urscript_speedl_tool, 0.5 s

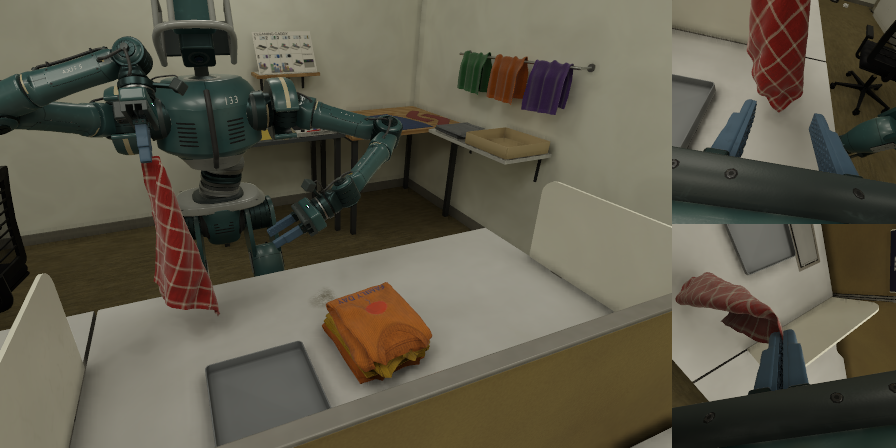R -374 247 768, 17 83 -53, 22 -55 -80, 2. L -151 487 878, -84 42 -34, -36 3 93, 56. Base. Camera 706, 0 46 89, 100 0 0

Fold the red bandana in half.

speedl(in_tool([0.009, -0.007, -0.032, -0.05, 0.03, -0.12]), a=5) # right
rq_move(246) # right
speedl(in_tool([-0.007, 0.000, 0.003, -0.04, 0.09, -0.03]), a=5) # left
rq_move(126) # left
set_base([0.000, 0.000, 0.000])
